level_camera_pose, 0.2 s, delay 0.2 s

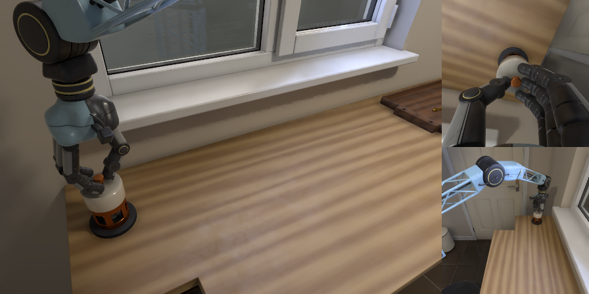R -247 381 413, -4 100 -4, -75 -6 -66, 16, tips 0 -20 176, 30 12 177, 0 20 179, -30 11 177. Base. Camera 522, 0 60 80, 100 -1 0
R438595353496600496425494434016t500500500i500500500m500500500r500500500 B500500500

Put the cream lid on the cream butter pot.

R438594353496600496425494434020t500499500i500502500m500502500r500502500
